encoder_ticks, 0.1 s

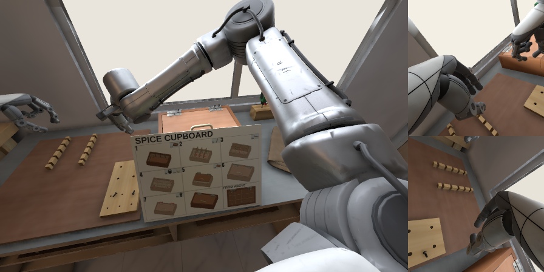R joints 106 44 -108 107 62 -47 75, 692 -19 195, 3 -10 -99, 90 43 -2, 6, tips 17 35 122, 18 67 124, 7 47 80, -11 44 71. L joints 59 44 -23 85 84 -75 -6, 763 194 261, 0 -29 -96, -66 71 -22, 24, tips 15 -30 134, 26 -70 135, 6 -70 136, -11 -44 71. Torso joints 681. Base. Head -30 41. Camera 130 -41 587, 65 -38 -66, -50 -87 0
3259,2546,823,3269,2751,1508,2903,6,17,35,122,18,67,124,7,47,80,-11,44,71,2725,2553,1787,3011,3008,1197,1974,24,15,-30,134,26,-70,135,6,-70,136,-11,-44,71,681,0,0,2048,1706,2515

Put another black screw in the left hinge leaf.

3265,2509,838,3318,2719,1460,2995,6,18,34,122,18,67,124,7,47,80,-11,44,71,2723,2552,1787,3012,3008,1199,1973,24,15,-30,134,26,-70,136,6,-70,136,-11,-44,71,683,0,0,2048,1706,2515
